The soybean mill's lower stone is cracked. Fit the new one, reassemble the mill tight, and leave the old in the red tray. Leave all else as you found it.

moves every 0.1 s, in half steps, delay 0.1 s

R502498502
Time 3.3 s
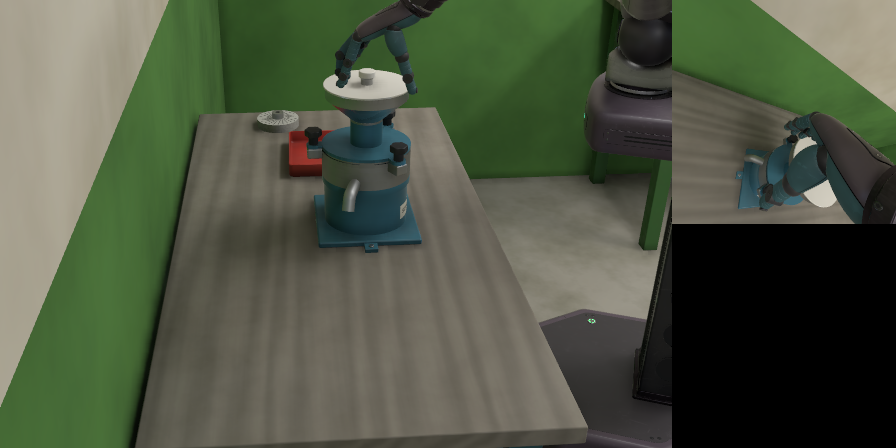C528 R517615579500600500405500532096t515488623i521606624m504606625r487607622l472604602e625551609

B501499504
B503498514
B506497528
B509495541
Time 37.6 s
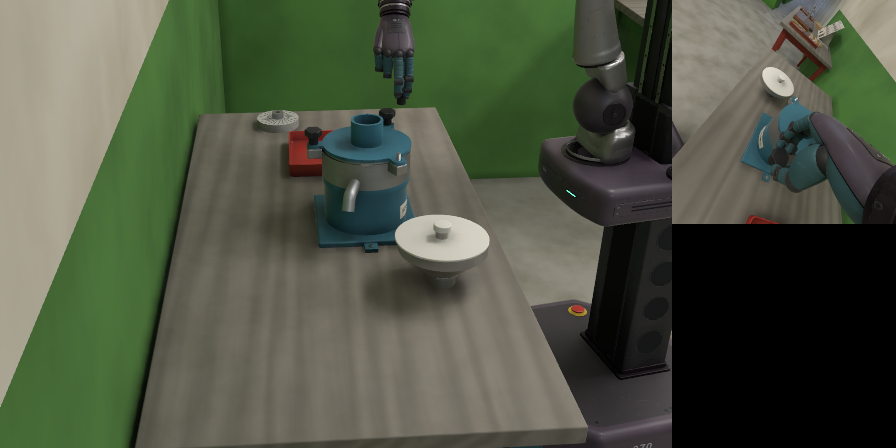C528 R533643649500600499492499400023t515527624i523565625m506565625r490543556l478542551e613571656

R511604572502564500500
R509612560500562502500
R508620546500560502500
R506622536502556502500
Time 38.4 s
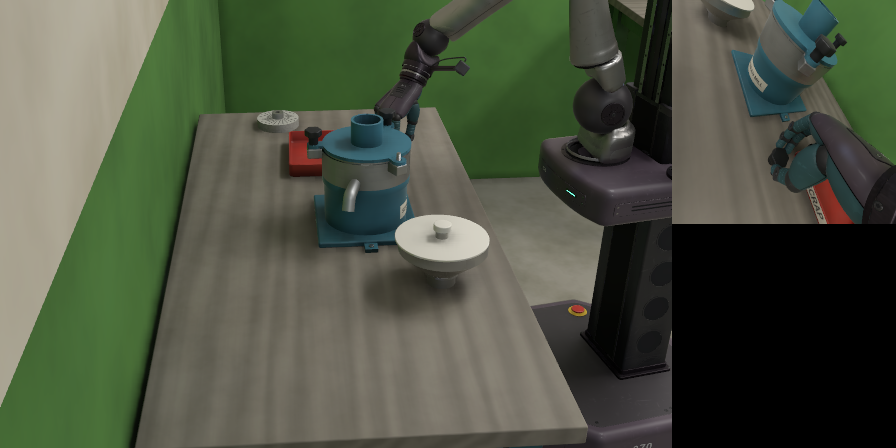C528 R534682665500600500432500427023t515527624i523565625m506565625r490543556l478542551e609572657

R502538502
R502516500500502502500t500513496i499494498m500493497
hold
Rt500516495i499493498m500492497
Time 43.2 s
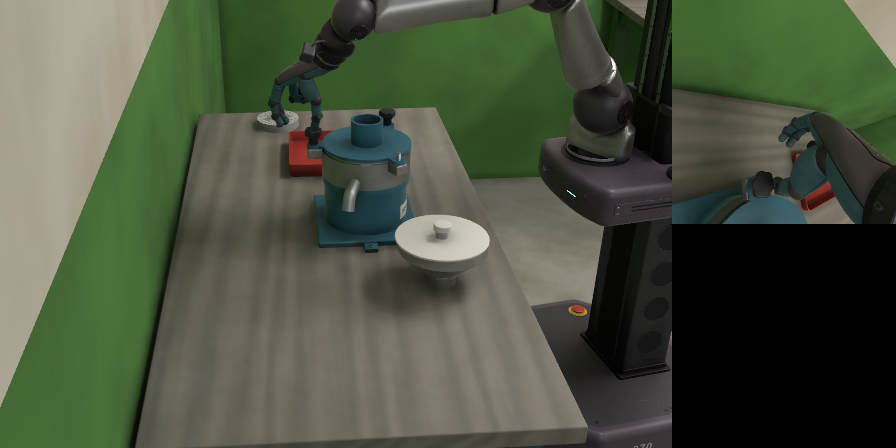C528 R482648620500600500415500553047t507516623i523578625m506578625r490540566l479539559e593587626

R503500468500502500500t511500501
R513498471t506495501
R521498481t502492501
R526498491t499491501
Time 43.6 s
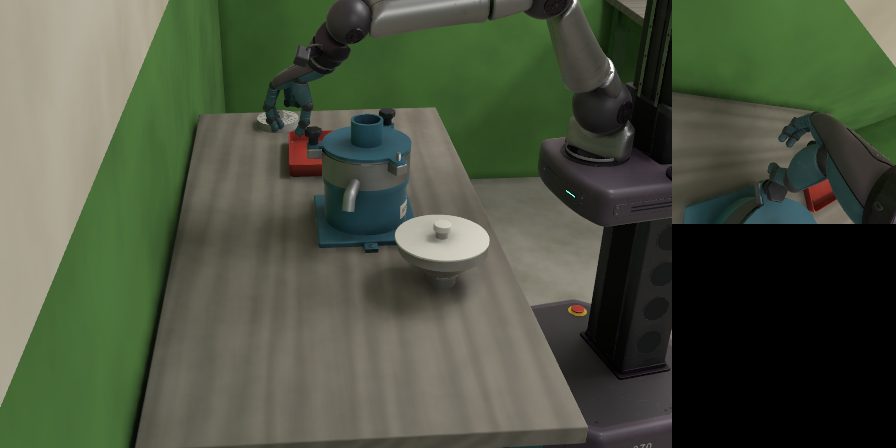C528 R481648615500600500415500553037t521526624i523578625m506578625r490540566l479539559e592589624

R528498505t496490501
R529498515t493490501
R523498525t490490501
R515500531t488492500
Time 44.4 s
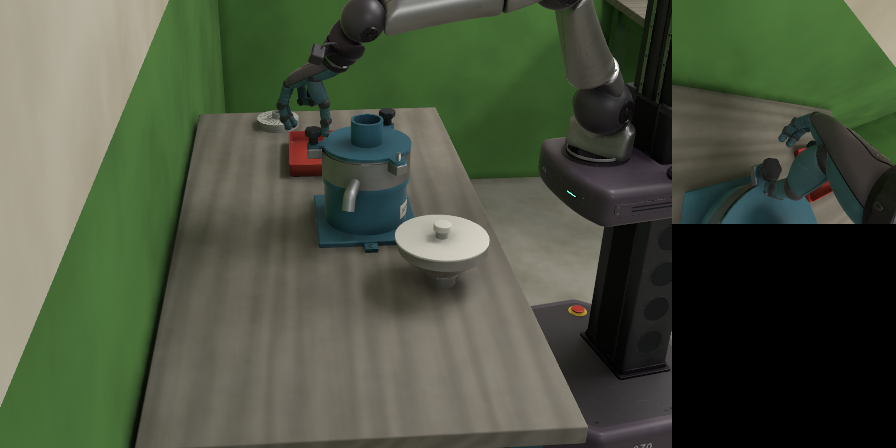C528 R486648618500600500415500553059t513504624i523578625m506578625r490540566l479539559e597585626

R472498503t501513500
R474498493t506513500
R481498481t509511501
R489498472t512508501
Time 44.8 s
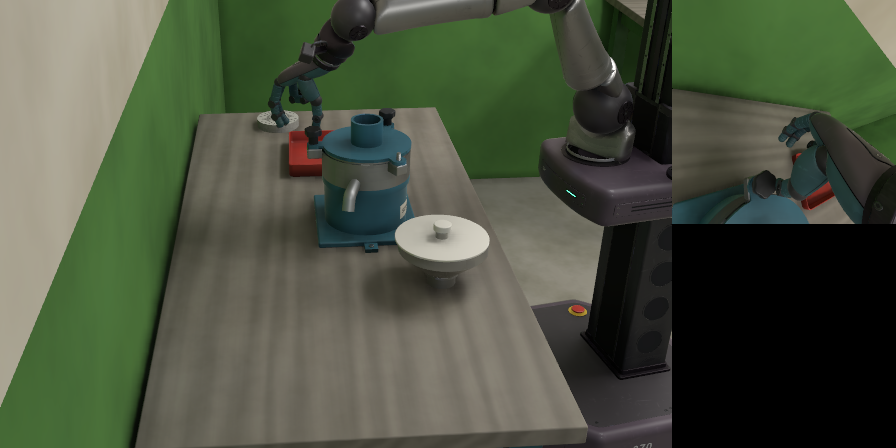C528 R482648620501600500415500553049t503515623i523578625m506578625r490540566l479539559e593587626

R499500470t513501501
R511500471t513495502
R521502477t510490502
R527502487t506487502
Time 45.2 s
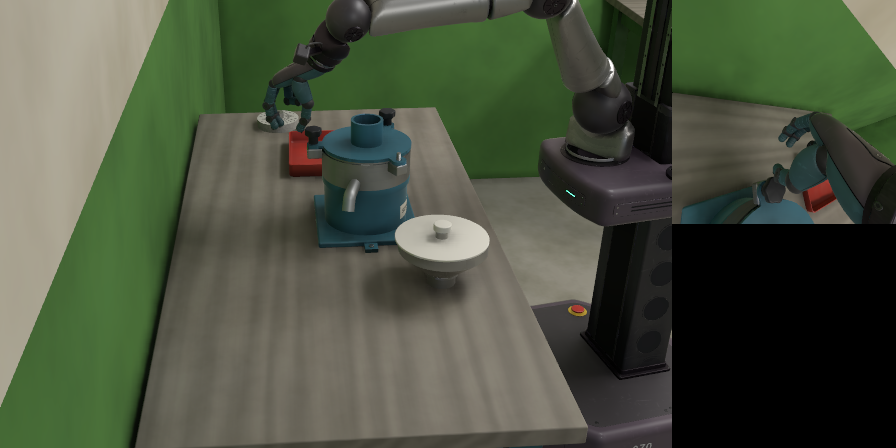C528 R481647616500600500415500553034t516529623i523578625m506578625r490540566l479539559e592589625

R530502499t500484502
R531500513t495484502
R523498523t493487501
R515498531t491491500
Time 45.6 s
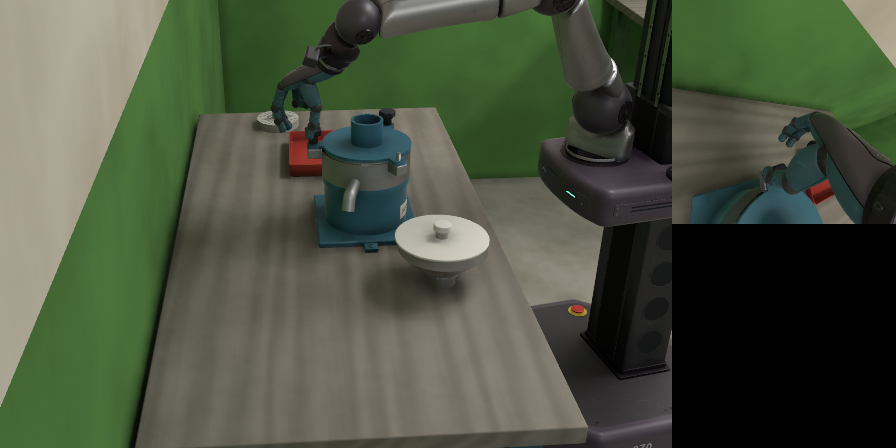C528 R485648614500600500415500553047t526517625i523578625m506578625r490540566l479539559e596586624

R502498534t490497499
R491498532t489503499
R483498527t490508500
R477498519t493512500
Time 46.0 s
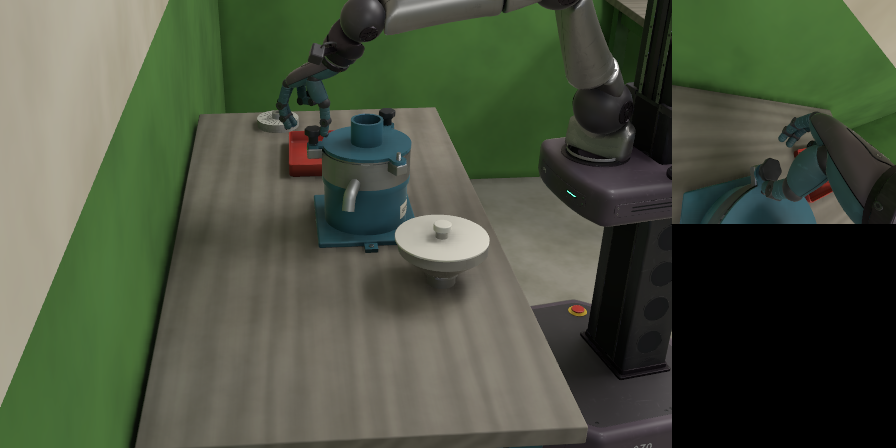C528 R486648618500600500415500553061t517502624i523578625m506578625r490540566l479539559e597585626

R472498505t499515500
R474500493t504516500
R479498481t509516500
R487498473t512512501
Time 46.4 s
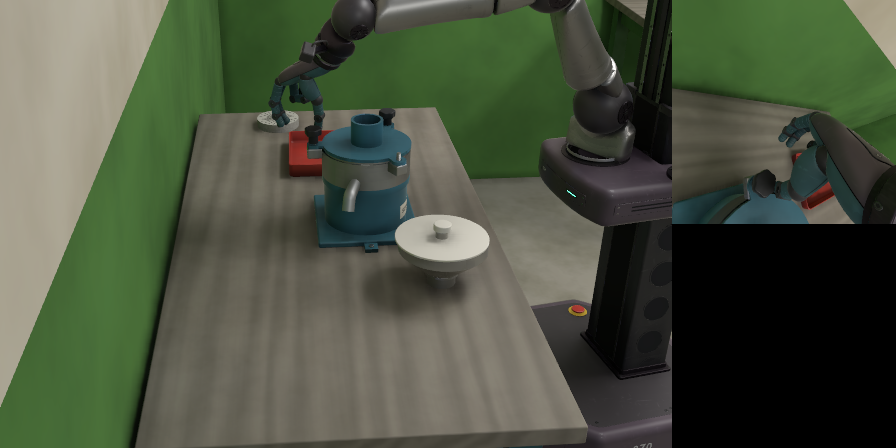C528 R482648620501600500415500553052t503511623i523578625m506578625r490540566l479539559e593587626

R499500468t514505501
R511500469t513497502
R521502477t510491502
R527502487t505487502
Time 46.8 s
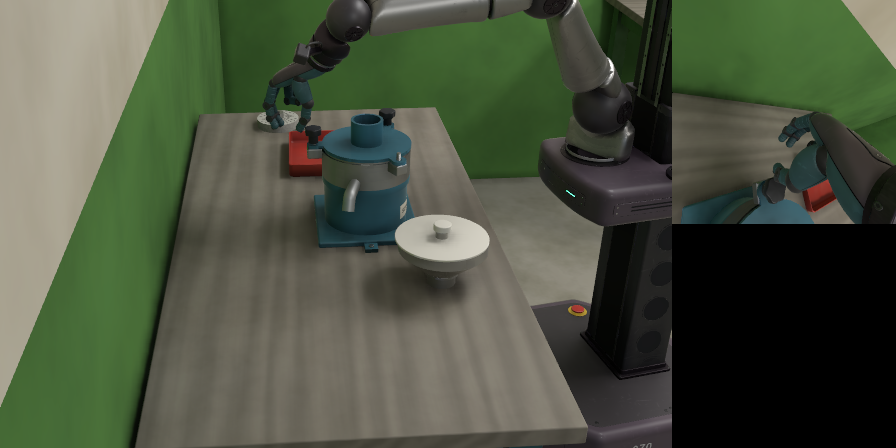C528 R481647616500600500415500553033t516530622i523578625m506578625r490540566l479539559e592589625

R530502501t500485502
R529500511t495484501
R521498513t493488501
Rt491491500
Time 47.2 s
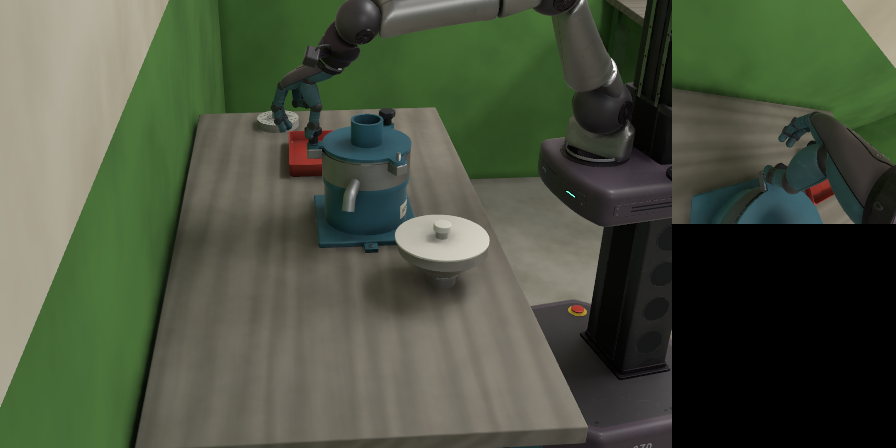C528 R485648613500600500415500553045t525518624i523578625m506578625r490540566l479539559e596587624

Rt489496500
Rt490501500
Rt492504500
Rt494507500
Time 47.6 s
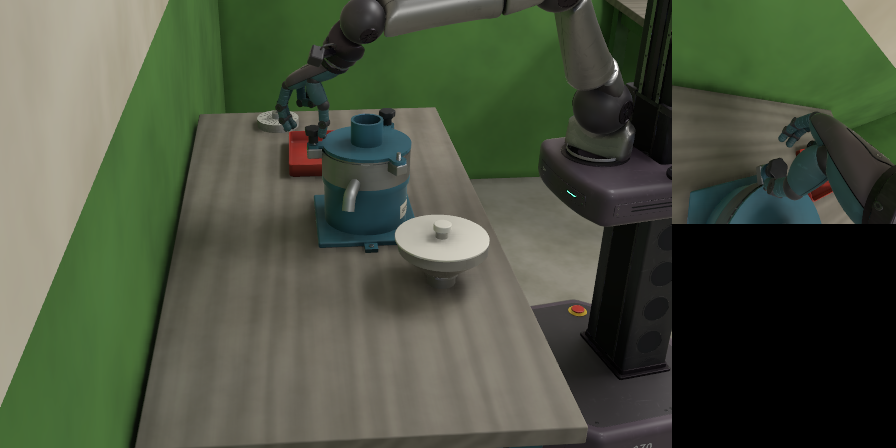C528 R486648615500600500415500553056t516507624i523578625m506578625r490540566l479539559e597586625

Rt496508499
Rt497510499
R500498506t498511499
Rt499512499
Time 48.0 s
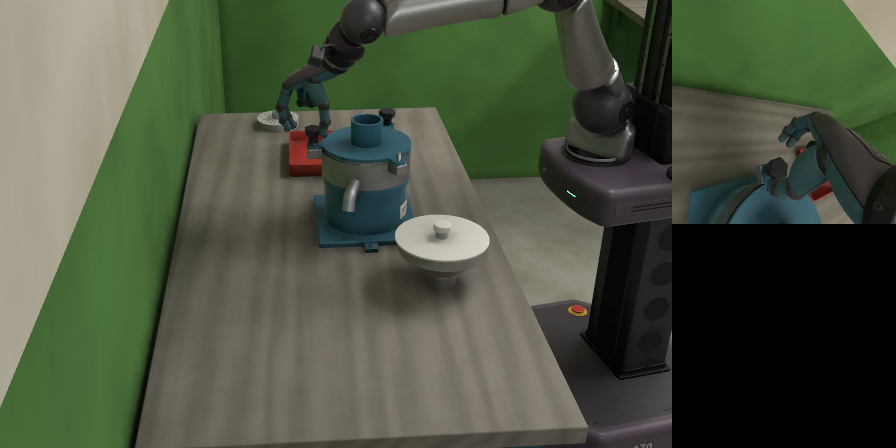C528 R487648614500600500415500553055t513509624i523578625m506578625r490540566l479539559e597586625

Rt499513499
R501498512t500514499
R501498520t500514499
R499496528t500515499
R494496534t500517499
R485496533t501518499
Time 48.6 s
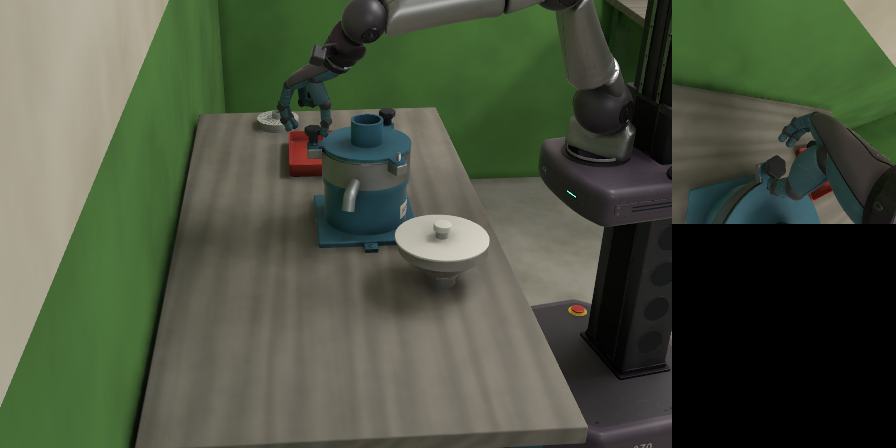C528 R487648616500600500415500553054t513509624i523578625m506578625r490540566l479539559e597585625

R477498525t504519499
R472498509t507516499
R474498495t508509499
R479498487t506501500
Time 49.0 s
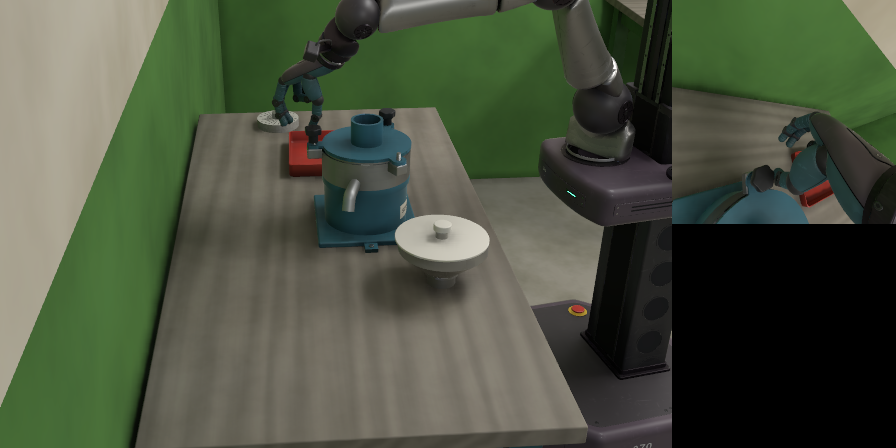C528 R484648621500600500415500553037t511526623i523578625m506578625r490540566l479539559e595586627

R485498483t504496501
R493498478t502493501
R501498476t502491501
R511498477t501489501
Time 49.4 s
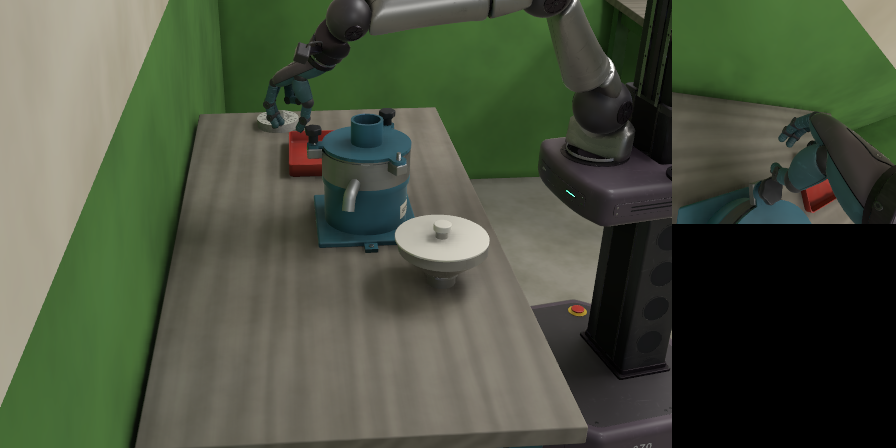C528 R480647617500600500415500553035t517528623i523578625m506578625r490540566l479539559e592588625

R519500483t499487501
R528500489t498485502
R532502499t495483502
R531502513t492484501
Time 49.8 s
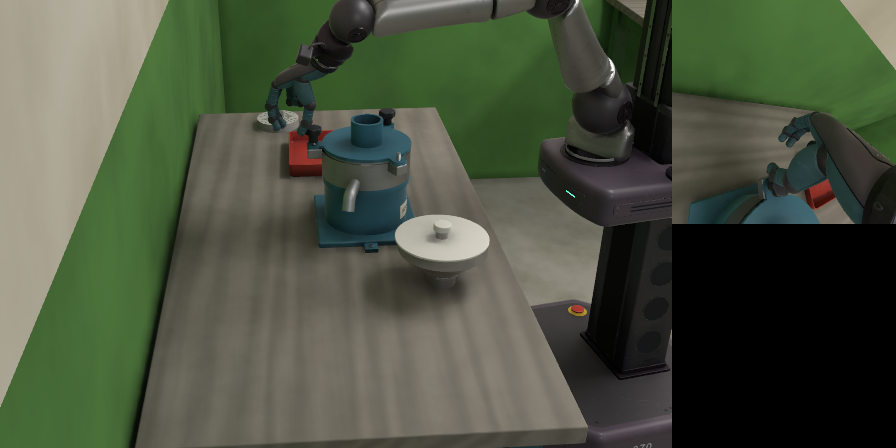C528 R482647613500600500415500553039t523524623i523578625m506578625r490540566l479539559e593588624

R525500523t490488500
R515500531t489495499
R505498532t492501499
R495498530t495505500
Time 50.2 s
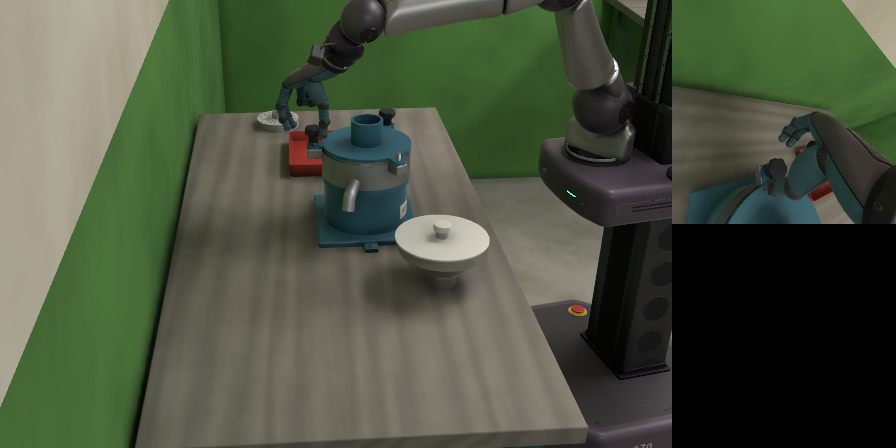C528 R487647615500600500415500553058t514505624i523578625m506578625r490540566l479539559e597585625

R487498525t498507500
R481498515t501509500
R476498505t504510500
R474498497t506511500
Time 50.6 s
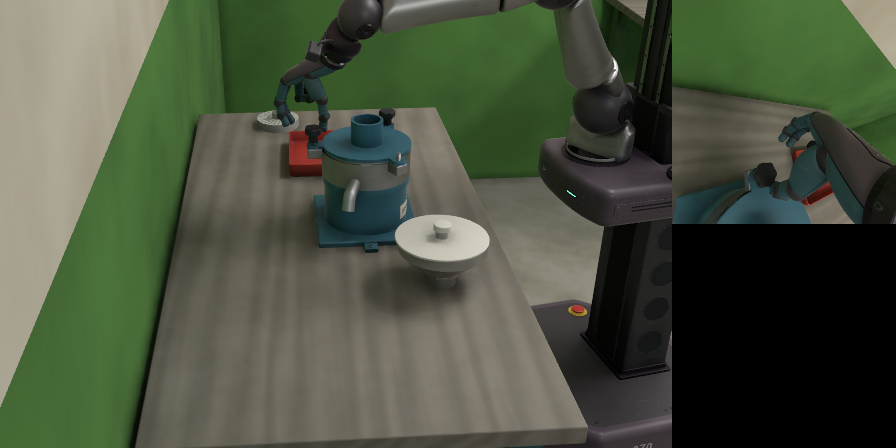C528 R485647620500600500415500553057t507507624i523578625m506578625r490540566l479539559e596585626

R477498485t510511501
R483498475t512510501
R493500468t513505501
R505500468t514499501
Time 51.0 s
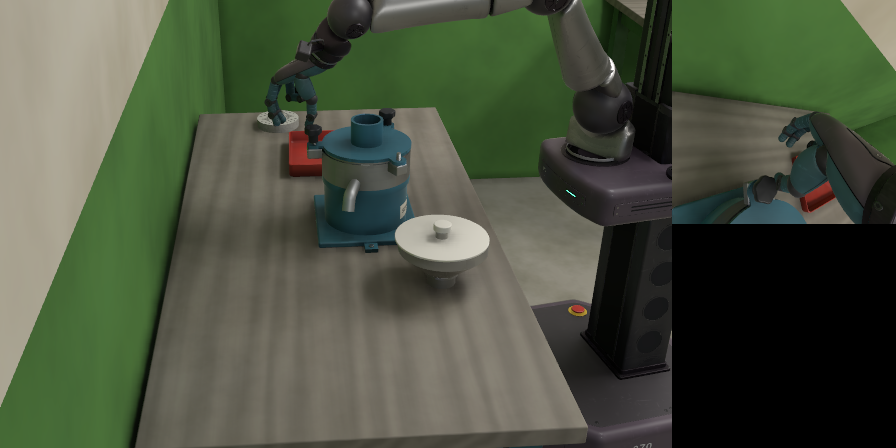C528 R481647619500600500415500553042t507521623i523578625m506578625r490540566l479539559e592588626

R517502471t510494501
R521502471t506490501
R520502465t501487501
R523500467t497487501
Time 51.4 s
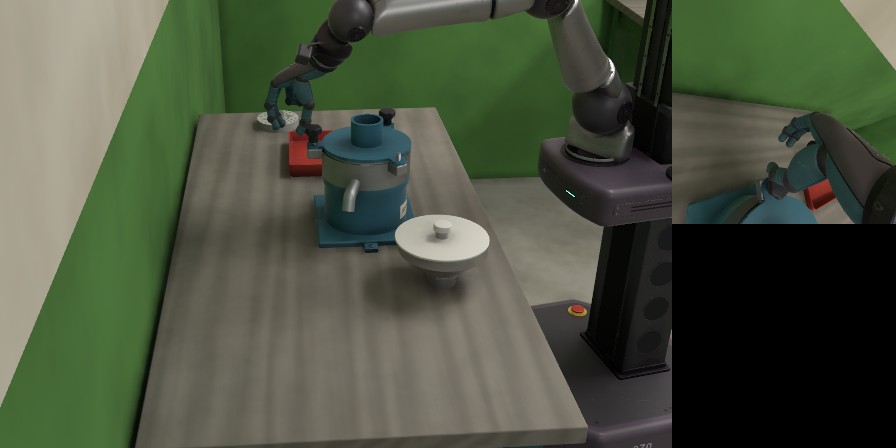C528 R482647614500600500415500553038t523525623i523578625m506578625r490540566l479539559e593588624

R527498483t494495500
R536498500t494500500
R541496516t495502500
R535496516500516500500
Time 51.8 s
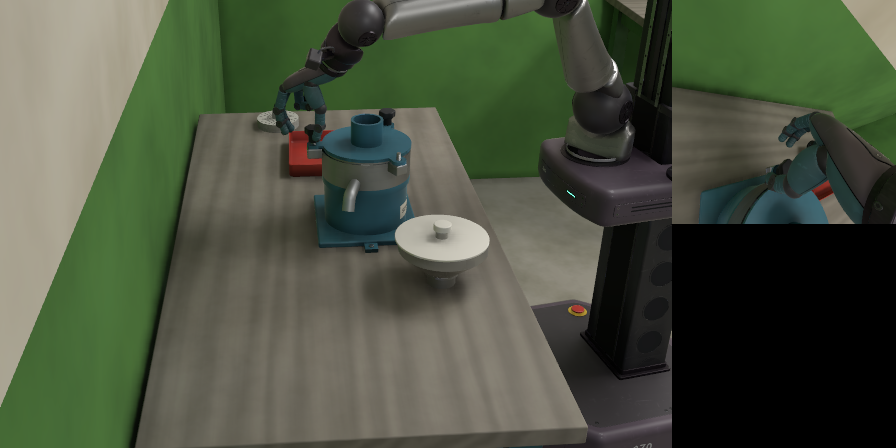C528 R486647610500600500415500553049t517514624i523578625m506578625r490540566l479539559e596587623

R523498513500550500500
R510500506500566500500
R504500502500552500500
hold
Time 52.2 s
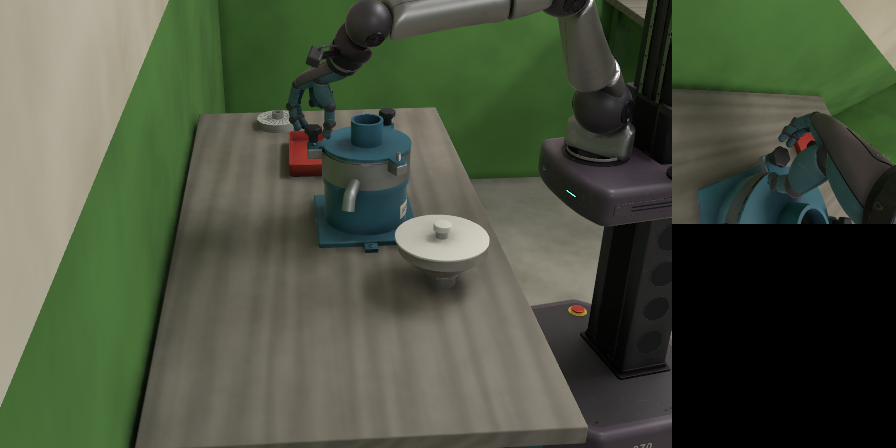C528 R491647612500600500429500570048t515515624i523578625m506578625r490540566l479539559e598588620

hold
hold
hold
Rt500505500i500496500m501495500
hold
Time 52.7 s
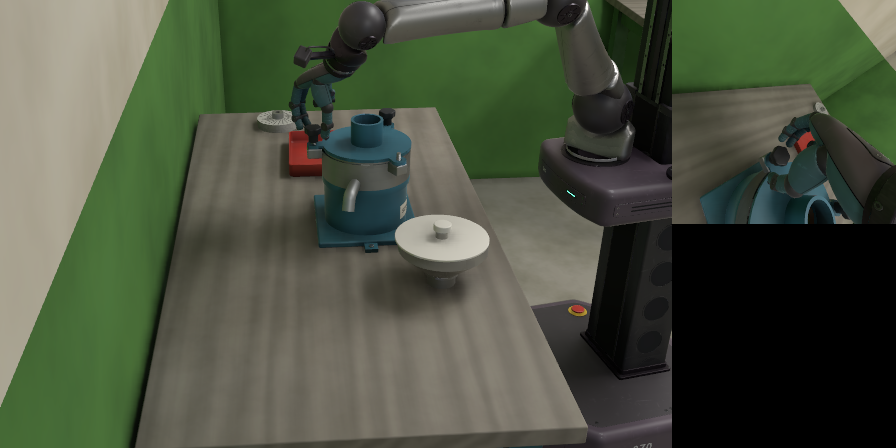C528 R491647612500600500437500578048t515515624i523578625m506578625r490540566l479539559e596590618

Ri500496500m500495500
Rt500504500i500496500m500495500
Rt500504500i500496500m500495500
Rt500504500i500496500m500495500
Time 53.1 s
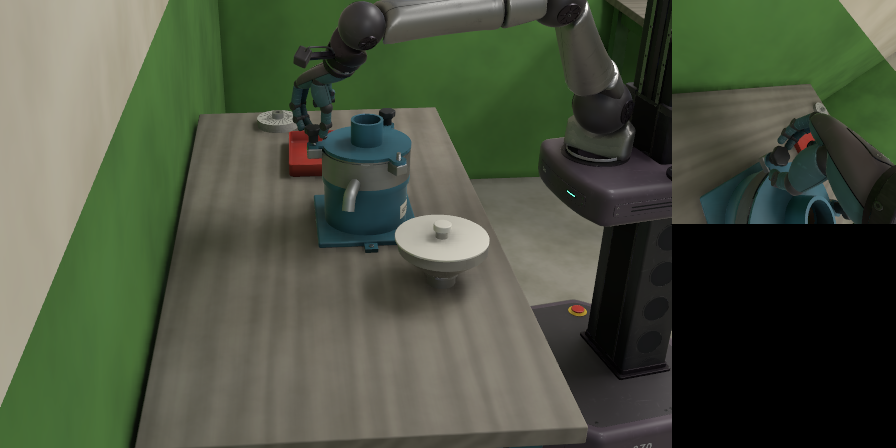C528 R491647612500600500437500578037t515521624i523573625m506572625r490540566l479539559e596590618

Rt500504500i500496500m500495500
Rt500504500i500496500m499500500
Rt500504500i500496500m500501500
Rt499500500i500501500m500499499
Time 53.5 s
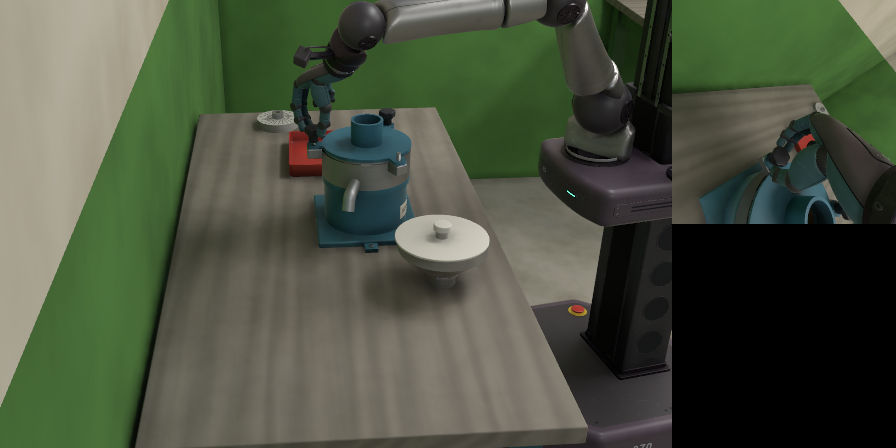C528 R491647612500600500437500578028t515526624i523568625m506568626r490540566l479539559e596590618

Rt500507498i500497499m500494498r500500499
Rt501515496i499493498m500491497r500500497l500500498
R500498502500496500500i499492498l501500497
R500498502500460500500r500500497
R500498502500418500500r500500497l501501498
R502496502498384500500t502516495i499492498m500492497r500500497l501500498
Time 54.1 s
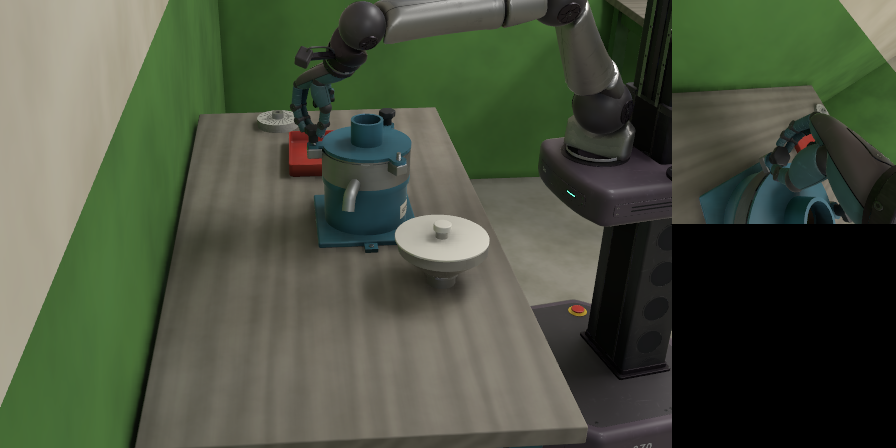C528 R491647612500600500432500574025t515527624i523567625m506567625r490540563l479539557e597589619

R502496502498372500500t502514496i500494498m500493498r500500497l500500498
R502496502500374502500t502516496i499492499m500492498r500501497l500500498
R502496502500382502500t502518495i499491498m499491497l500500498
R502496500498386502500t502520494i499490497m499489496r500501498l500501498
